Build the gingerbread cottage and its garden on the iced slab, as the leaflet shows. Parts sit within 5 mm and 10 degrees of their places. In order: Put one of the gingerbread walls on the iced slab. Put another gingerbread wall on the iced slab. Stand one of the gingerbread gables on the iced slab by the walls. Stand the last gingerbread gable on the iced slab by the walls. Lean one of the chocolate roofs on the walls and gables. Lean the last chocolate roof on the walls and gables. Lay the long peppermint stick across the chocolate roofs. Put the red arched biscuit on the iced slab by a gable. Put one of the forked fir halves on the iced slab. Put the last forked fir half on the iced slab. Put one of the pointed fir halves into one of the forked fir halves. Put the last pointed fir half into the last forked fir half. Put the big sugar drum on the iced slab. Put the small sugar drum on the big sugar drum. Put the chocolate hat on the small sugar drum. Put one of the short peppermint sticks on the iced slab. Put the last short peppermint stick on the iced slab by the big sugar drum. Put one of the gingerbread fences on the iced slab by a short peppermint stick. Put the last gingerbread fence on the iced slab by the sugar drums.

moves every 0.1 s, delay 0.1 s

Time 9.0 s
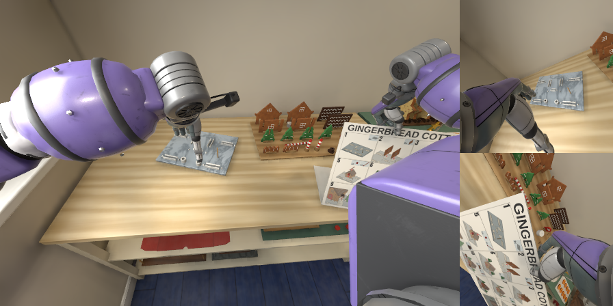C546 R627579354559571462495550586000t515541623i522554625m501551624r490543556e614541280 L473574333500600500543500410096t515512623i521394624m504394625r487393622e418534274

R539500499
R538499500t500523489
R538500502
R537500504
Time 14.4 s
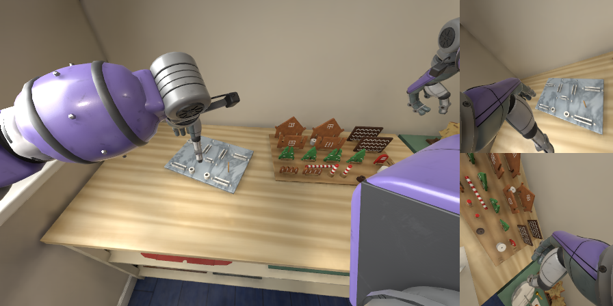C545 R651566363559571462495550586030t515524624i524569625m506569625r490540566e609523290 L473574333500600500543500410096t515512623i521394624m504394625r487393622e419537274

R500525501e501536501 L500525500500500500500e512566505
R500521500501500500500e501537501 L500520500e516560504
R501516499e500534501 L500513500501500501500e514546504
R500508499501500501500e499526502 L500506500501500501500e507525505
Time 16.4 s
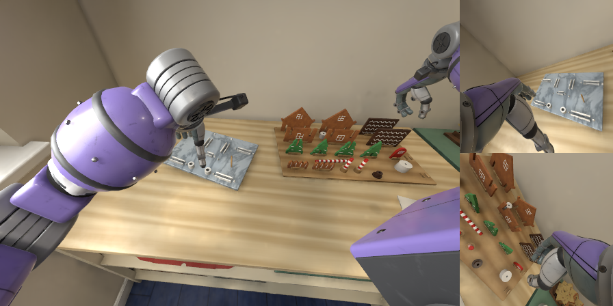C546 R639570366547583469499535594030t515524624i524569625m506569625r490540566e611533287 L476571327500600500543500410096t515512623i521394624m504394625r487393622e428556271

R456506525510505510500e494504509
R452504524509504510500e493505510
R449499524510504511500e492504512
R447497523509504511500e492500511
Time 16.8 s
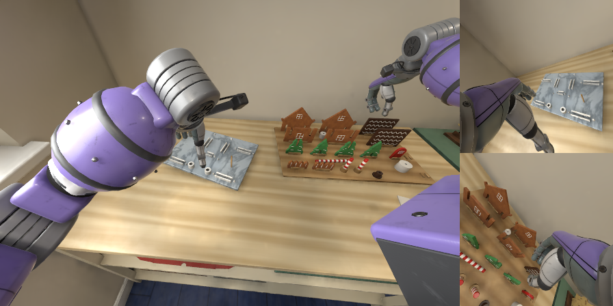C546 R620573376532592478502522597030t515524624i524569625m506569625r490540566e608536291 L476571327500600500543500410096t515512623i521394624m504394625r487393622e428556271

R448493522509503511500e492498511
R450491519508502511500e492499510
R454490516507502510500e493497508
R457489513507502509500e493495510
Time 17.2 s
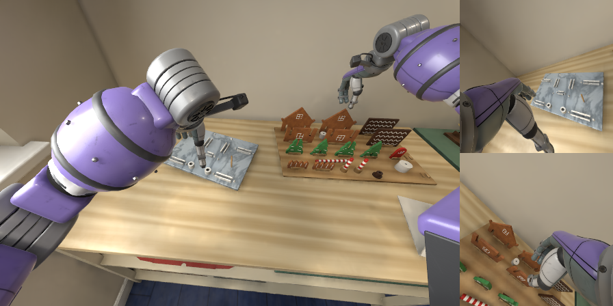C546 R600572385518598488504512599030t515524624i524569625m506569625r490540566e605536295 L476571327500600500543500410096t515512623i521394624m504394625r487393622e428556271

R461488511506502508500e494496507
R467489508504501506500e494495507
R473490506504501505500e495494507
R480492504503501504500e497495504
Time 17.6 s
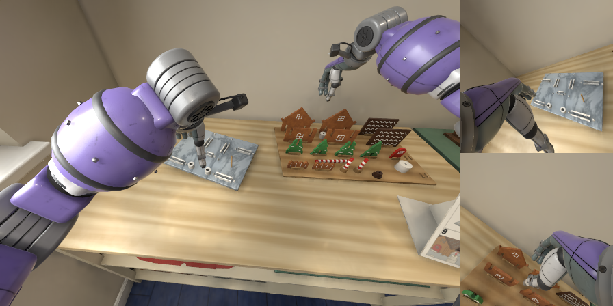C546 R582567390506600496506503600030t515524624i524569625m506569625r490540566e602534299 L476571327500600500543500410096t515512623i521394624m504394625r487393622e428556271

R487495503502500503500e498497502
R493497502501500502500
hold
hold
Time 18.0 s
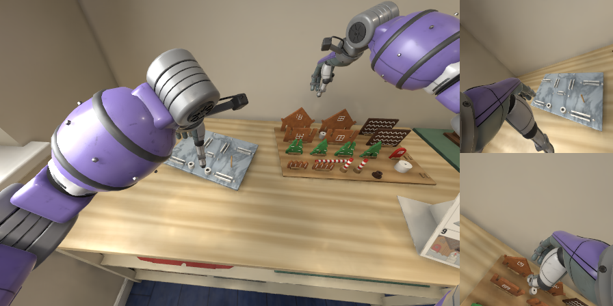C546 R574564392500600500507500600030t515524624i524569625m506569625r490540566e600533300 L476571327500600500543500410096t515512623i521394624m504394625r487393622e428556271

hold
R500511499 L492495502501503500500e489494498
R500524499t500502500m500499500 L482490503502506500500e475485494
R499538500t501510498i499496499m500495499r500500498 L472485505503509500500e463478488
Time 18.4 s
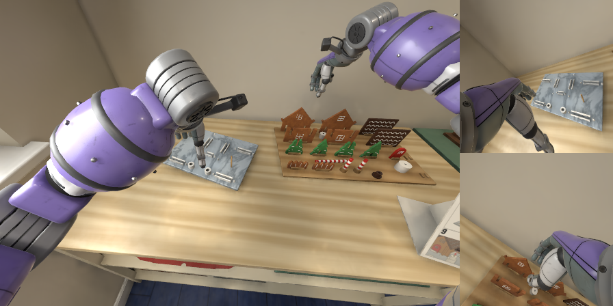C546 R574564392500600500507500600030t515524624i524569625m506569625r490540566e601533300 L476571327500600500543500410096t515512623i521394624m504394625r487393622e426556271

R500547500t500501500i499500500m500500501r501500500 L465482506504512500500e460479483
R500553499t501509498i499495499m500496499r500500499 L462480507504513500500e462486479
R500550499t500496502i501501501m500501501r500500501 L461480507504513500500e467491477
R500538500500499501500t500503500i500499500m500497499 L462480506504513499500
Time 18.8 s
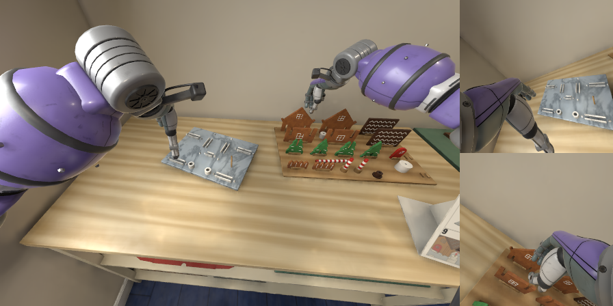C546 R574584392500600500507500600022t515529623i523567625m506567625r490540565e602537298 L461563330500600506527505404096t515512623i521394624m504394625r487393622e411547264

R500527500t499495502i501502501m500501501 L462480506504513499500
R500514500 L462480507504513500500
L462480507504513500500e483499482
Rt500498500m500501500 L461480507504513500500
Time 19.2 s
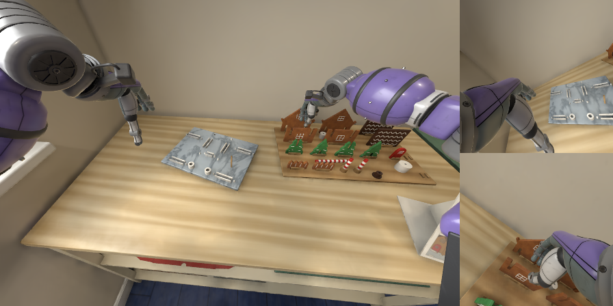C546 R573597392499600500506500600024t515528624i524567625m506566625r490540566e601540298 L445555333502599511507511401096t515512623i521394624m504394625r487393622e400545255

L460480507505513500500
L461479507505513500500
L461480507504513500500
L461480507504513500500
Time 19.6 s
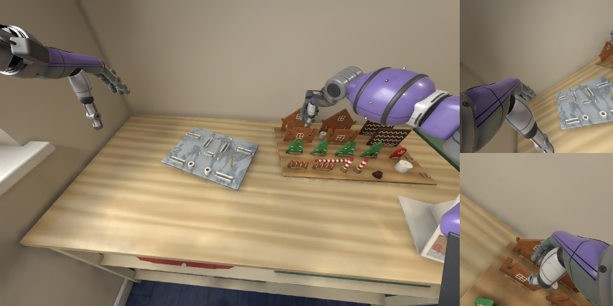C546 R573596392499600500506500600026t515526625i524568625m506567625r490540566e601540298 L429546336505598517488517402096t515512623i521394624m504394625r487393622e395543248

L462481507504512500500
L463481507504512500500
L464481507504512500500
L472485505504510501500
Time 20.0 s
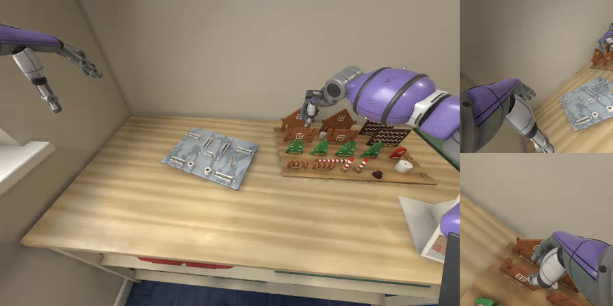C546 R573596392499600500506500600026t515526625i524568625m506567625r490540566e601540298 L415539338508598520473522406096t515512623i521394624m504394625r487393622e393539247

L480489504503507501500
L489495502
hold
L500500500500500500500
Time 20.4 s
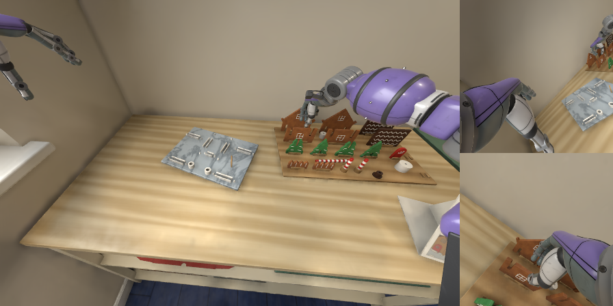C546 R573596392499600500506500600026t515526625i524568625m506567625r490540566e601540298 L404533341511597524461526412096t515512623i521394624m504394625r487393622e394535249

hold
L500501500
hold
hold
hold
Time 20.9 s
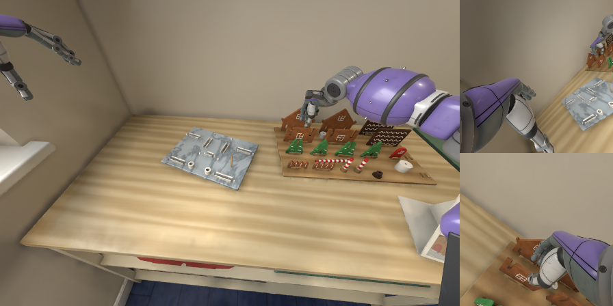C546 R573596392499600500506500600026t515526625i524568625m506567625r490540566e601540298 L404533341511597524461526412096t515512623i521394624m504394625r487393622e394535249

R500509500500501499500
R500518500
R499524500501501500500
R500525500t500504500i500497500m500497500
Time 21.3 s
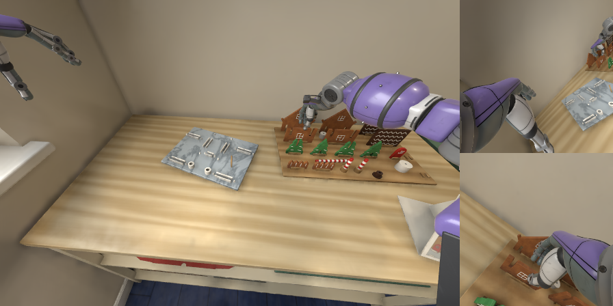C546 R573601392500600500507500600026t515526625i524568625m506567625r490540566e601541299 L404533341511597524461526412096t515512623i521394624m504394625r487393622e394535249

R500521500t500504499i500498499m500498499
R500516500t501508498i499496499m500496499r500500498
R500508500t500501500i500499500m500499500r500500501
Rt500503500i500498500m500498500r500500499
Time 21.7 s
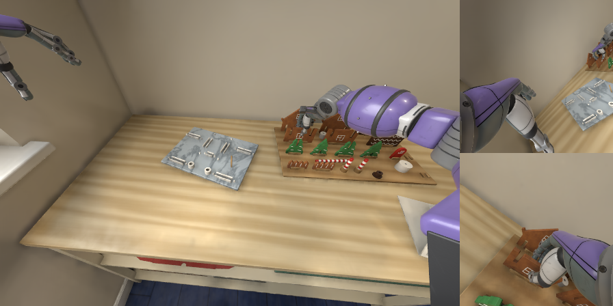C546 R573609392500600500507500600017t515532623i524564625m506564624r490540565e600544299 L404533341511597524461526412096t515512623i521394624m504394625r487393622e394535249

Rt500506498i500497499m500497499r500500498
Rt500502500i500497500m500497500r500500501
R500500500t500501501i500497501m500496501
Rr500500502
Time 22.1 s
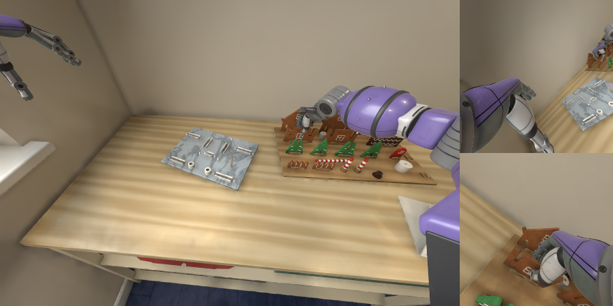C546 R573609392500600501507499600011t515535623i524562625m506561624r490540565e600544299 L404533341511597524461526412096t515512623i521394624m504394625r487393622e394535249

Rt500502501i500496500m500496500
Rt500504500i500494500m500495500
Rt500505500m500495500
Rt500503500i500495500m500498500
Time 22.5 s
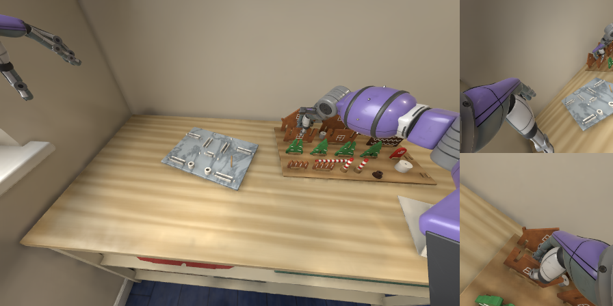C546 R573609392500600501507499600006t515536625i524557626m506557626r490540566e600544299 L404533341511597524461526412096t515512623i521394624m504394625r487393622e394535249

Rt500503499i500498499
Rt501508497i499497498m500497498r500500498
Rt501513495i498495498m499494497r500500497
R500498500t501514495i498494498r500500497
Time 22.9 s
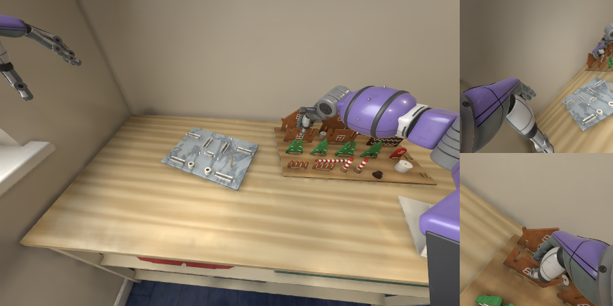C546 R573609392500600501507499600004t515537624i524556625m506556625r490540565e600544299 L404533341511597524461526412096t515512623i521394624m504394625r487393622e394535249

R499490500i499493498m499493497r500500497
R495481500500498500500m500493497r500500497
R479481499500492500500r500500497e499493503
R463487498499487500500r500500497
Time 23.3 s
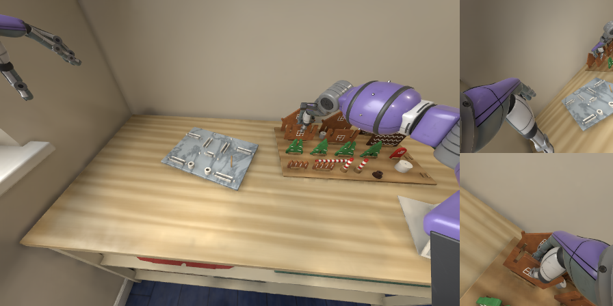C546 R572605392500600501506499600003t515537624i524556626m506556625r490540562e600543299 L404533341511597524461526412096t515512623i521394624m504394625r487393622e394535249

R452494498499483500500
R449499498500482500500r500501497
R447499498500481500500
R448499497500482500500
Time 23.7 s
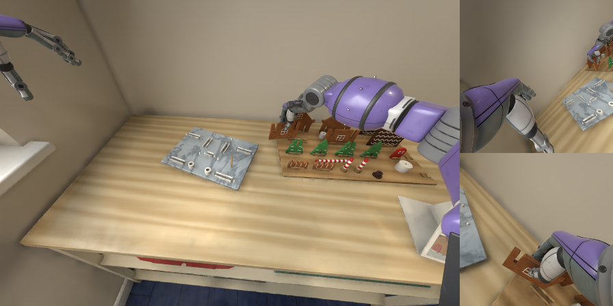C546 R552602391500600500480500598003t515537624i524555626m506556625r490541558e596544302 L404533341511597524461526412096t515512623i521394624m504394625r487393622e394535249

R448500497500482500500r500501499
R448500498500481501500e478505515
R448499498500481501500
R449500498500482500500t502512496r500501499
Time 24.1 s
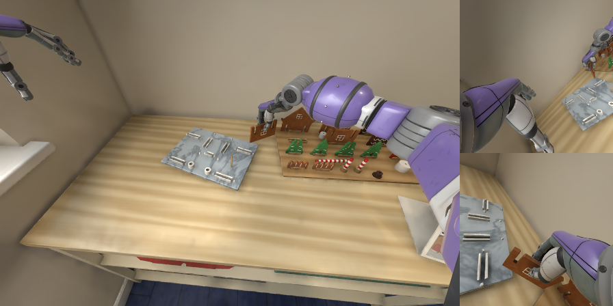C546 R530602390500600500455500589003t515537624i524555626m506556625r490542557e588547308 L404533341511597524461526412096t515512623i521394624m504394625r487393622e394535249

R449500497500482500500
R448499497500482500500
R448499498500482500500
R448500498500481500500
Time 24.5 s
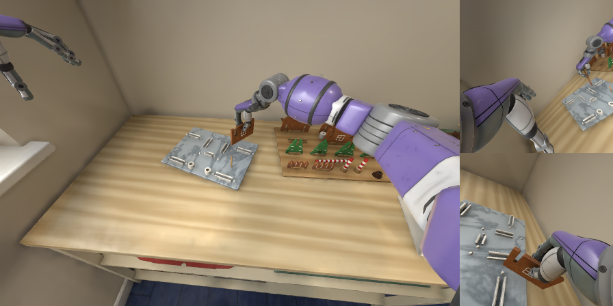C546 R508602388500600500433500574003t515537624i524555626m506556625r490543556e575549314 L404533341511597524461526412096t515512623i521394624m504394625r487393622e394535249

R449500498501481501500
R449500497501482500500e457499510
R450500497500483500500e454497509
R454500498500484500500e453497506
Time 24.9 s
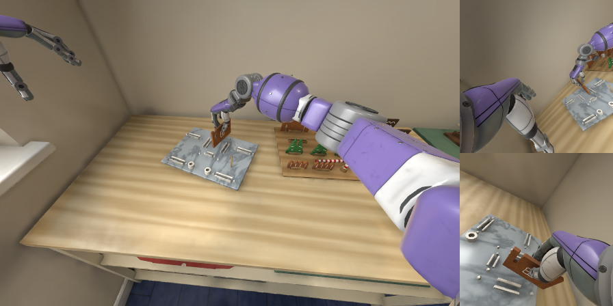C546 R486602387500600500415500553003t515537624i524555626m506556625r490543556e558551319 L404533341511597524461526412096t515512623i521394624m504394625r487393622e394535249

R466505498500488500500e461500502
R480505499501493500500
R491504500
R498502500500499500500
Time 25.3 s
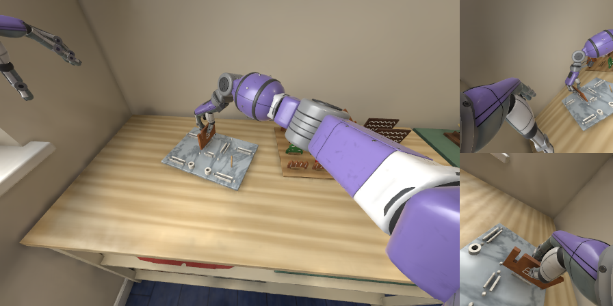C546 R474604387500600500408500540003t515537624i524555626m506556625r490543556e542550321 L404533341511597524461526412096t515512623i521394624m504394625r487393622e394535249

hold
R500500500
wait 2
R500500501501500501500
R501501501
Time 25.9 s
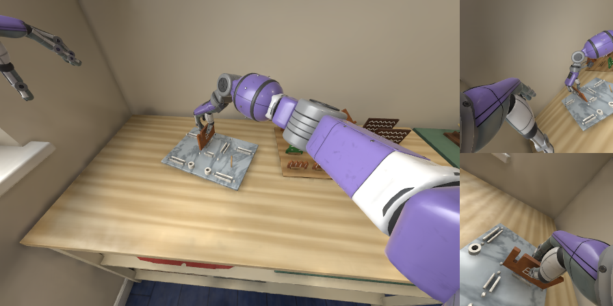C546 R473604387500600500408500539003t515537624i524555626m506556625r490543556e540550321 L404533341511597524461526412096t515512623i521394624m504394625r487393622e394535249

R501501501501501502500
R500501500
R500504500
R500508500500500501500
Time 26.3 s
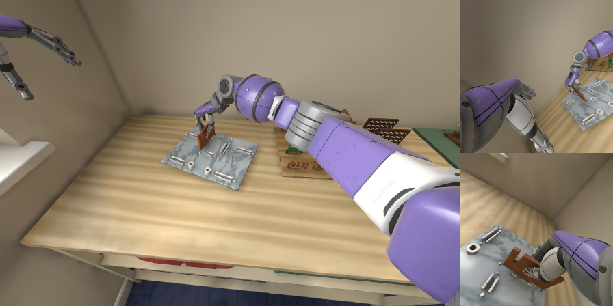C546 R473604387498600501408497540003t515537624i524555626m506556625r490543556e542551321 L404533341511597524461526412096t515512623i521394624m504394625r487393622e394535249

R500509500
R500508500
R500505500
hold
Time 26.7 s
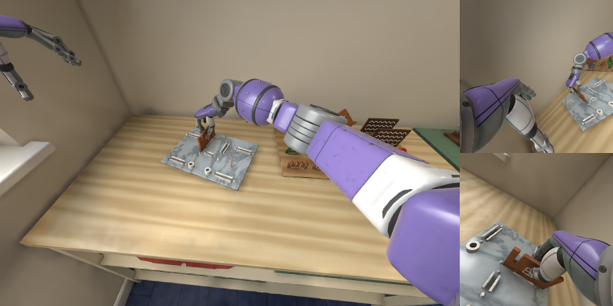C546 R473608387497600501408497540003t515537624i524555626m506556625r490543556e541553320 L404533341511597524461526412096t515512623i521394624m504394625r487393622e394535249

R500500500
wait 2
Rt501506498i499496498m500497498
Rt500501500i500499500m500499500
Rt500499500i500501500m500501500
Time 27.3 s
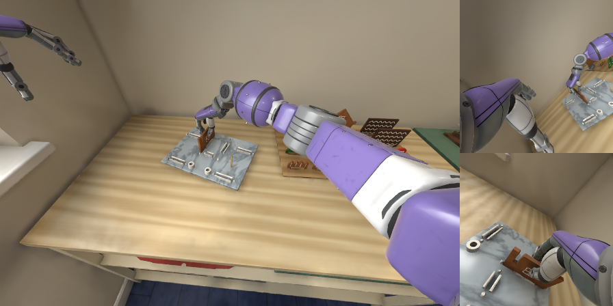C546 R473608387497600501408497540004t515537624i524555625m507556625r490543556e541553320 L404533341511597524461526412096t515512623i521394624m504394625r487393622e394535249

Rt500499500i500502500m500502500
Rt500498500i500503500m500503500
Rt500498500i500503500m500503500
Rt500494500i500507500m500506500r500499504
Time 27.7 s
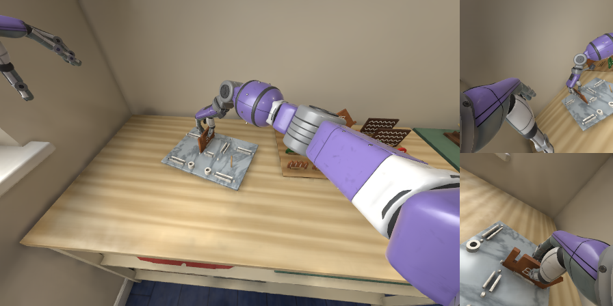C546 R473608387497600501408497540009t515534625i524558626m507559626r490543556e541553320 L404533341511597524461526412096t515512623i521394624m504394625r487393622e394535249

Rt500496500r500499505
Ri499504500r500499505
Rr500499505
R500495500r500499505
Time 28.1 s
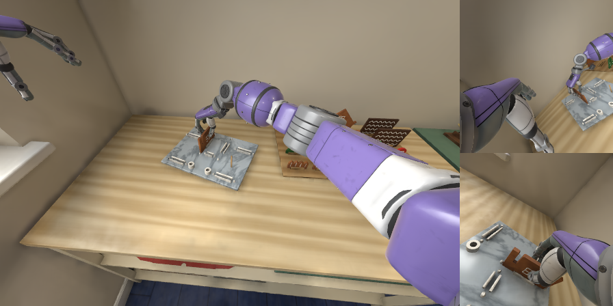C546 R473608387497600501408497540018t515530625i524564626m507564626r490542561e541553320 L404533341511597524461526412096t515512623i521394624m504394625r487393622e394535249

R500486500r500499504
R505476500500501500500t500496500i500503500m500503500
R513471500500503500500
R527475500500507500500r500500501
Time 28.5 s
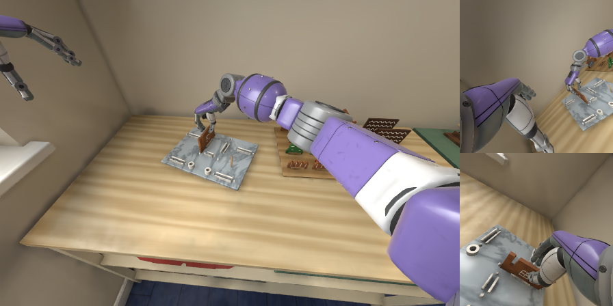C546 R474603387497600502409497540020t515529625i523565626m507565626r490541565e543551321 L404533341511597524461526412096t515512623i521394624m504394625r487393622e394535249

R541487500499510500500
R550496501499512500500e548496493
R553499501499513500500
R553499500499513500500
